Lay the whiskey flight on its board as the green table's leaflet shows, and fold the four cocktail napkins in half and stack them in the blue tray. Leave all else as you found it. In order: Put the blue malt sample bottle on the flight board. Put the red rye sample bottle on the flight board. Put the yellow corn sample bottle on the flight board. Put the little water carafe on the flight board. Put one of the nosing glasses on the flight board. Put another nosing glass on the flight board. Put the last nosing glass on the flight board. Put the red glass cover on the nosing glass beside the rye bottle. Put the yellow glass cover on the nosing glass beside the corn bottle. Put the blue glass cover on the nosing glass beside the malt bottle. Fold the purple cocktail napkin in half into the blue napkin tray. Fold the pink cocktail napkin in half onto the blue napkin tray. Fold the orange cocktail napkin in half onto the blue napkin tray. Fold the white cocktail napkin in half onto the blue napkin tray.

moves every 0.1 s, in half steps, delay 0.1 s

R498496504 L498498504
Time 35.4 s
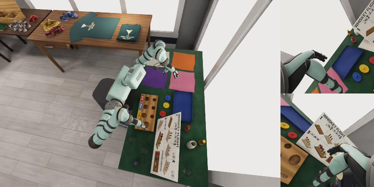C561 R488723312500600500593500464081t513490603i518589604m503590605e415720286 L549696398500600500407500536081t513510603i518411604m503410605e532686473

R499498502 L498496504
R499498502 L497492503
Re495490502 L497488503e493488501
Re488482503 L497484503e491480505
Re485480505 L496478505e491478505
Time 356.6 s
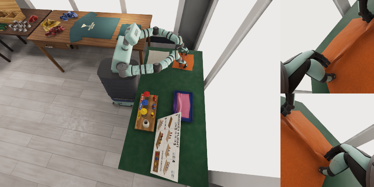C561 R605779489506600499596494472028t513520604i518560605m503561605e528725443 L618779535505600498404506528029t512481605i518440606m503440606e534732587

R504506495499500497500t501508498i500496499m500497499 L503508497t501487497i500510498m500506499
R506508496t501515497i500493499m500496499 L506508496t502483496i500510498m500506499
R506508496t501513497i500494499 Lt502485496i500508498m500505499
R506506496t501513496i500494498m500496499 L505504498t501489497i500506498m500504499
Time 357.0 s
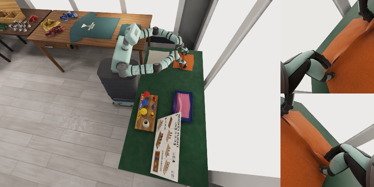C561 R606779489507600498596493473021t513524604i518556604m503557604e528725443 L619779535506600498404507528013t513473603i518449604m503445604e534733587

R504504495t501506499i500497500 L505502498m500503499
R503502497t501507498i500496499m500497499 L503502497m500502500
R502500496i500496499m500498500 Lt500495499i499504500m500502500
R502500496501500503500t500505499i500497499m500497500 L501500498501498503500t500495499
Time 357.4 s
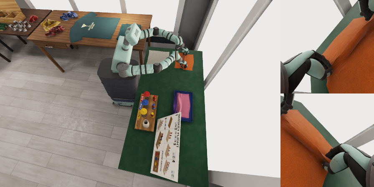C561 R608780488507600498596493472003t514536601i518549603m503553603e528726444 L620780535507600498404507528001t514465601i518453602m503450603e535733586

R499500497500500504500t500504499i500497499 Lm500502500
Rm500498500 L499502497501500503500t501493498i500506499m500503500
Rt500505498i499496499m500498500
L498504499t501492497i500506498m500503499
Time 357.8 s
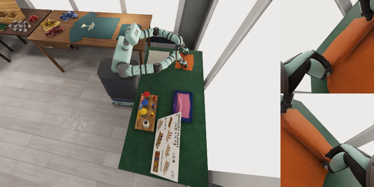C561 R608780488505600498596495473000t514537601i518548603m503550603e528726444 L621779534505600498404506527001t513465602i517454604m503451604e535733585

Rm500498500 Lt501491497i500507498m500503499
Ri500495499
Rm500498500
Rt501506499 Lt501490496m501503499
Ri500495499m500498500 Li499507497
Rt501507498i500494498
R499502497i500493498m500497499 Lm500503499
Rt501507497
R498500499 L498502499
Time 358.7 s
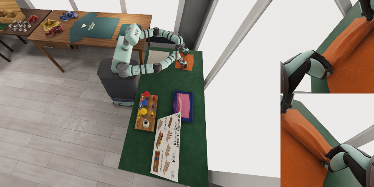C561 R608779488505600498596494472000t514537602i518548604m503548604e528726444 L621779534505600498404506527000t513466602i517454604m504453604e535733584

R498498499 L498500499
R499492497t500508497 L498494499
R499486497 L497488501
R496480498m500498500 L497482501
R494476498i499492498 L496476498
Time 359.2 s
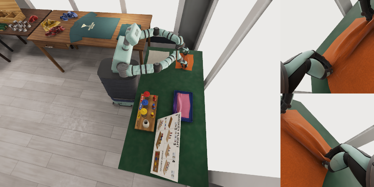C561 R608778488505600498596495472000t514537602i518548604m503547603e528725444 L621778535505600498404505527000t513466602i517454604m504453604e535732585

R494476498t501508497i499492497 L494476498
R494476498m500497499e499490508 L496478498
R496478498t501509497i499492497e499490508 L498480499
R496478498 L498480499
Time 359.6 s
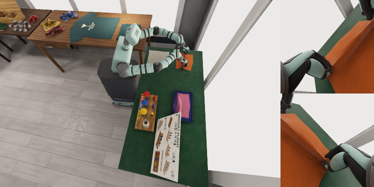C561 R608773488505600498596495473000t513537602i518548605m503546604e528721444 L621773535505600498404505527000t513466602i517454604m504453604e535730585

R497478497 L496480498502502501500
R497478497t501509496i500491497 L496476498
R496480498m501497499 L496480498
R496482498 L498484499
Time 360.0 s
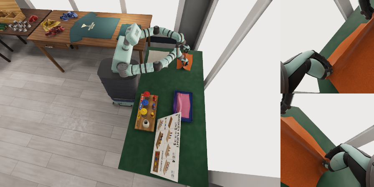C561 R608769488505600498596495473000t513538602i518548605m503546604e528720444 L621769535505600499404505528000t513466602i517454604m504453604e535728585

R497488497t501510496i499491496 L498488499
R497492497 L496490498
hold
R494496498
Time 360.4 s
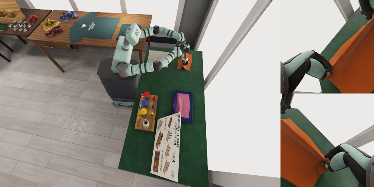C561 R608767488505600498596495472000t513538602i518548605m504546604e527719444 L621768535505600499404505528000t513466602i517454604m504453604e535727585

hold
hold
R496494498 L498494499
R496488498 L498488499e505492489
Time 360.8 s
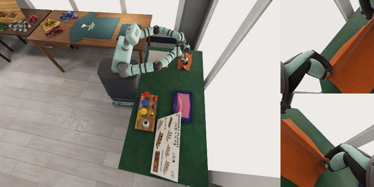C561 R608767488505600498596495472000t513538602i518548605m504546604e527719444 L621767535505600499404505528000t513466602i517454604m504453604e535727585

R496480498 L496478498
R494472498501500498500 L494470498499498497500
R494466498 L494464498
R496462498499500497500 L496462498499500497500
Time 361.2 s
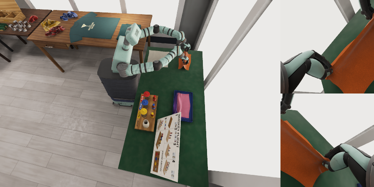C561 R608763488506600498596494473000t513538602i518548605m504546604e527716443 L621763535506600498404506527000t513466602i517454604m504453604e535724585

R496460498 L496462498
R494462498501500498500 L496460498501500498500
R495462496501500498500 L496458498500500496500
R497460497499500497500 L496460498
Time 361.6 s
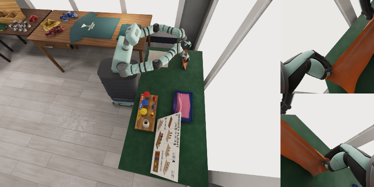C561 R608755488507600498596493473000t513538602i518548605m504546604e526712443 L621755535507600498404507528000t513466602i517454604m504453604e535721585

R496460498499500497500 L496460498
R494462498499500497500 L496460498499500497500
R494464498 L496464498
R494470498501500498500 L496468498
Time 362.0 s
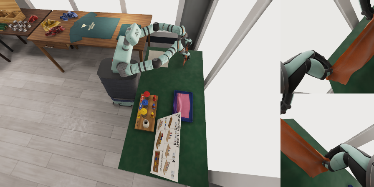C561 R608747488509600497596491473000t513538602i518548605m504546604e526710444 L621748535509600497404509528000t513466602i517454604m504453604e534718585

R496480498501500498500 L496478498501500498500
R496486498 L498486499
hold
L496494498
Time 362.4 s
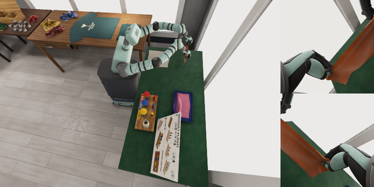C561 R608743488510600497596490473000t513538602i518548605m504546604e525708444 L621743535510599497404510528000t513466602i517454604m504453604e534716584

hold
hold
hold
hold
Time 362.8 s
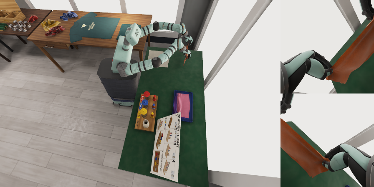C561 R608743488510600497596490473000t513538602i518548605m504546604e525708444 L621743535510599497404510528000t513466602i517454604m504453604e534716584

B500497499
B500488497
R496496494 B500476494
B500463491
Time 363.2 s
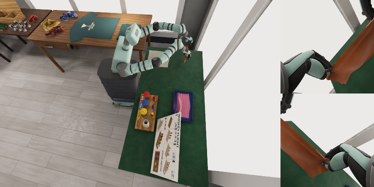C561 R608743485510599497595490472000t513538602i518548605m504546604e524708437 L621743531510599497405510528000t513466602i517454604m504453604e535716578

B500452489
B500444487
B500440486
B500441485
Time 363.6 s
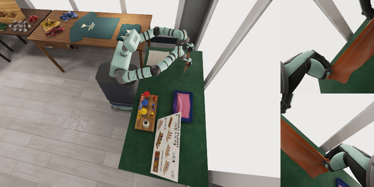C561 R604743454510600497594490468000t513538602i518548605m504546604e519708410 L619743500510599497406510532000t513466602i517454604m504453604e535716550

B499444486
B499449488
B500458490
B500470492
